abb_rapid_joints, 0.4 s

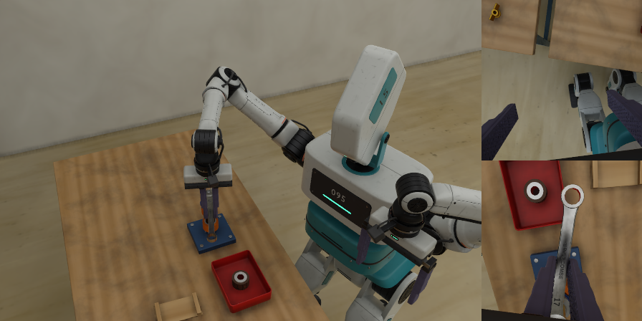R joints 147 47 -129 107 -54 87 172, 402 -250 200, 0 1 -100, 81 -58 0, 17. L joints -2 133 44 115 -34 98 -132, 279 247 300, 0 0 -100, 0 -100 0, 128. Torso joints 275. Base. Camera 924 501 1129, -50 -59 -63, -76 65 0
T_ROB_R: MoveAbsJ [146.8,46.9,-129.2,106.9,-53.9,87.3,171.7], vmax, fine, tool0;
T_ROB_R: g_MoveTo 17.1;
T_ROB_L: MoveAbsJ [-2.4,132.9,43.6,115.2,-34.3,98.0,-131.9], vmax, fine, tool0;
T_ROB_L: g_MoveTo 128.0;
Set_torso [275.4];
Set_base [0.0,0.0,0.0];

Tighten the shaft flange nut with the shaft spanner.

T_ROB_R: MoveAbsJ [150.8,43.4,-136.3,105.3,-51.1,84.1,172.5], vmax, fine, tool0;
T_ROB_R: g_MoveTo 9.0;
T_ROB_L: MoveAbsJ [-2.6,133.2,43.6,115.0,-34.3,97.9,-132.0], vmax, fine, tool0;
